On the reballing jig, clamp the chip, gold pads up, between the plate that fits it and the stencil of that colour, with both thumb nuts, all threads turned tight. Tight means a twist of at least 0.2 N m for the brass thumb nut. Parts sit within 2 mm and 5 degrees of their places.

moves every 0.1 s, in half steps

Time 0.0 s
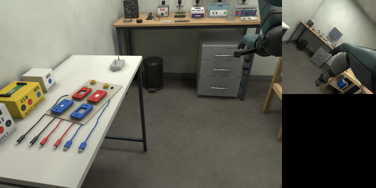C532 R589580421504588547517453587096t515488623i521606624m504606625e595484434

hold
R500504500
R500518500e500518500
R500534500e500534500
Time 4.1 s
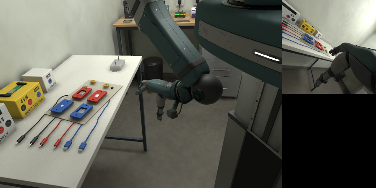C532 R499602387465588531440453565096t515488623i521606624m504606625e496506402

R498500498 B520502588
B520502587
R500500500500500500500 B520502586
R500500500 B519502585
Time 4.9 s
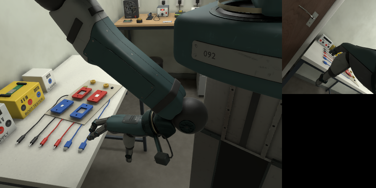C532 R474602340455588511416453528096t515488623i521606624m504606625e464506351

B517502573
B516502570
B515501566
B514501562
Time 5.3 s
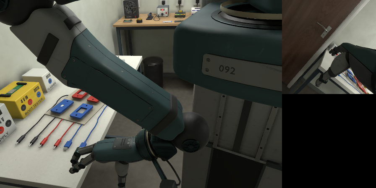C532 R471602318453588501412453511096t515488623i521606624m504606625e458506326

B513501558
B512501554
B510501549
B509501544
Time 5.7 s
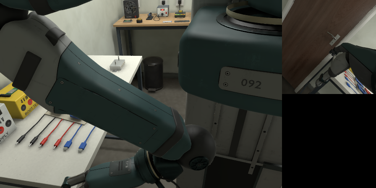C532 R471602302454588494412453497096t515488623i521606624m504606625e458506307

B508501539
B507501533
R500500500 B506501527
B505501521
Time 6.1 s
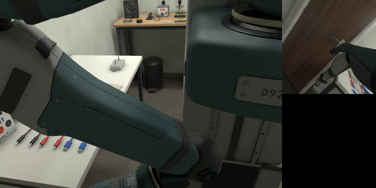C532 R473602292454588490412453489096t515488623i521606624m504606625e459506295

R500500502 B503501515
B502501510
B500501505
B494501501
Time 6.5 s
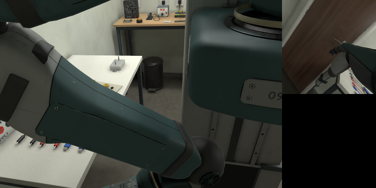C532 R473602290455588489412453487096t515488623i521606624m504606625e460506292

B483501500
B471501503
B460500508
B451500509
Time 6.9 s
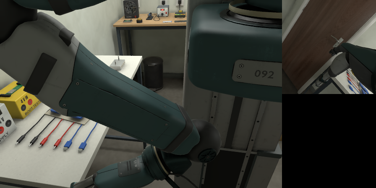C532 R476602304455588489412454488096t515488623i521606624m504606625e462506304

B443500507
B437499506
B434499507
B432499505
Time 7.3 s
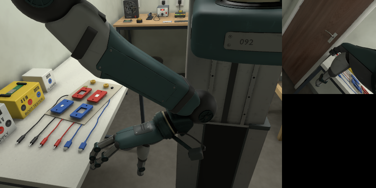C532 R482602330455588489412453488096t515488623i521606624m504606625e468506328

B432499504
B435499504
B439498503
B445498502
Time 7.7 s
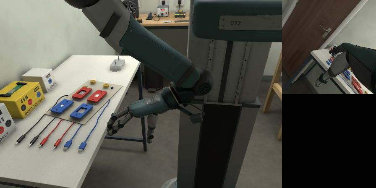C532 R489602356455588489412453487096t515488623i521606624m504606625e474506355

B453499500
B463499498
B474499498
B486499499
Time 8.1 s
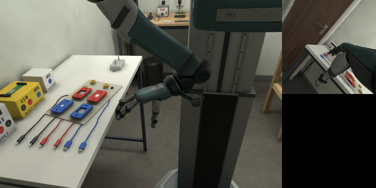C532 R492602370455588489412453487096t515488623i521606624m504606625e478506371

hold
hold
hold
hold
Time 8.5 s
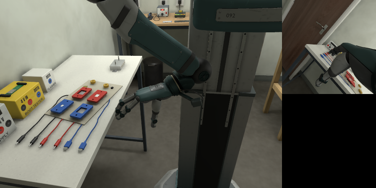C532 R492602370455588489412453487096t515488623i521606624m504606625e478506372

hold
hold
hold
R480500511501506496500t500510501i500490501m500489500 B500500500
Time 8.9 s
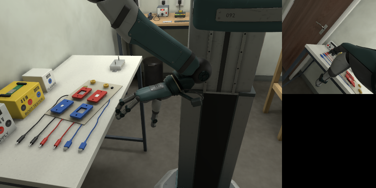C532 R491602370455589489412454488096t515488623i521605624m504606625e478506372

R457500523502512490500t500512501i500488501m500488500
R434500537502516486500t500513501i500487501m500488500
R422498549503520482500t500511500i500490500m500488500
R418498560504522480500t500510501i500494501m500496500
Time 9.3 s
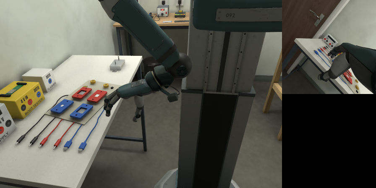C532 R477603379464593496407464499071t515504625i521589626m504590625e476492381

R421498567504522480500t500504500i500498500m500496500
R426498574501522482500t500509500i500496500m500497500
R431498577501522482500t501523497i500486499m500491499
R437498582499520482500t500502500i500499500m500498500
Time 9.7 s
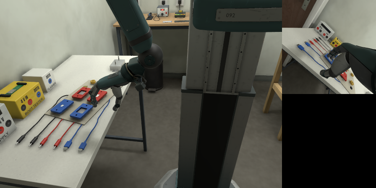C532 R462603394476597501404477513047t516520624i521580626m504584625e478475395

R440498587499520482500t500493500
R445500590499520484500i500507500
R451500593499520484500
R456500596497518483500
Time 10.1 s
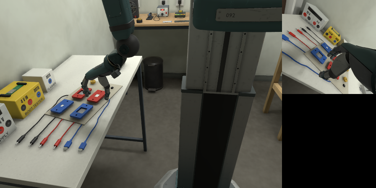C532 R451603413489599502404489527063t515508625i521586626m504586625e482466407

R460500598497518485500
R467504596497518485500
R474508587496514487500
R485520558499510492500
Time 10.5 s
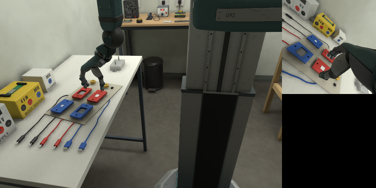C532 R445604430498600500407499538063t515508625i521586626m504586625e486464417

R495528530
R500522510
R502508502500500500500
hold
hold
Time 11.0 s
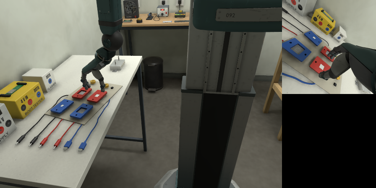C532 R445608433500600500408500540063t515508625i521586626m504586625e486468420

R502518500
R504534501
R504538501
R502532500
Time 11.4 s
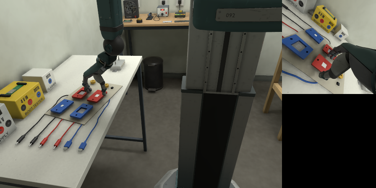C532 R445613433500600500408500540063t515508625i521586626m504586625e485473420

R502526500
R502522500
R500514500
hold
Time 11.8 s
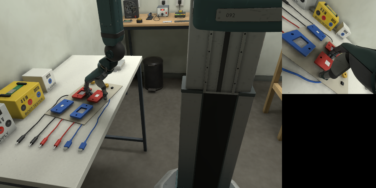C532 R445618433500600500408500540063t515508625i521586626m504586625e484478421

hold
hold
Rt500505500i500496500m500495500
hold
Rt500505500m500495500
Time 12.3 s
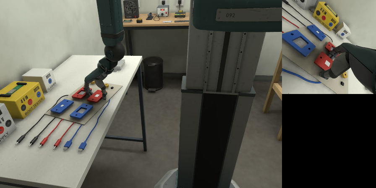C532 R445618433500600500408500540056t515511625i521583626m504582625e484478421

Rt500504500i500496500m500495500
Rt500504500i500496500m500495500
Rt500504500i500496500m500495500
Rt500499500i500495500m500499500
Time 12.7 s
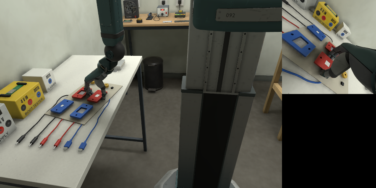C532 R445618433500600500408500540050t515514625i521579626m504578626e484478421

Ri500495500
Rt499500500i500499500m500499500
Rt500509499i500496499m500497499
Rt501517498i500492499m500494499
Rt502522496i500488498m500493498
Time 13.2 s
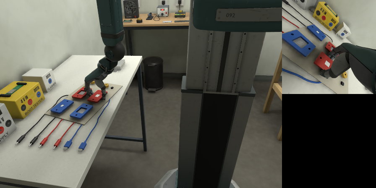C532 R445618433500600500408500540048t515514625i521577626m504578625e484478421

R500488500m500493498
R500466500t501521496i499486497m500491498
R497450493
R491446484500496500500
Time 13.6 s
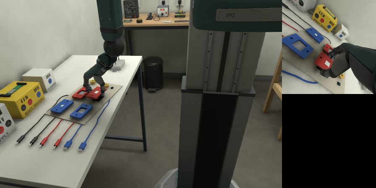C532 R445612433500600500408500540046t515516624i521577625m504577625e485472420

R482452462500490500500
R471462436500484500500
R464472416500480500500
R464480408500478500500
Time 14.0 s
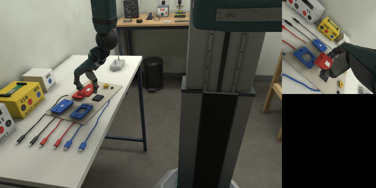C532 R440604421500600500405500530046t515515624i520577625m504577625e484465411

R472484418500480500500
R479488437498486500500
R489494461498492500500
R495498481
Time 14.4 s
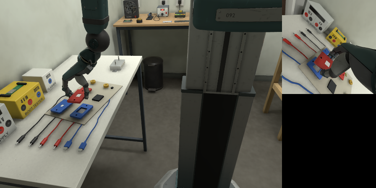C532 R435601408500600500402500519046t515515624i520577625m504577625e482463403

hold
hold
hold
B498500500
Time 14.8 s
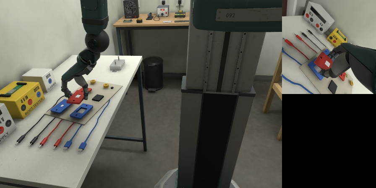C532 R435601407500600500402500519046t515515624i520577625m504577625e482463402

B492500500
B483500500
B473500500
B465500499
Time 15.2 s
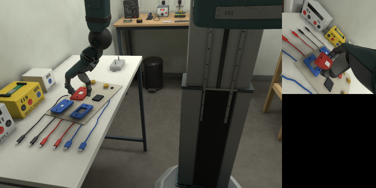C532 R436601413500600500402500519046t515515624i520577625m504577625e484463408

B457500499
B450500499
B443500500
B438500500
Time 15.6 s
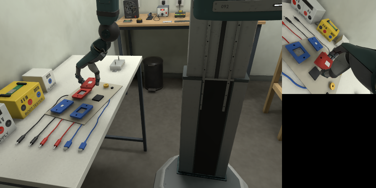C532 R441601437500600500402500519046t515515624i520577625m504577625e488463429

B433500500
B430500500
B429500500
B429500500
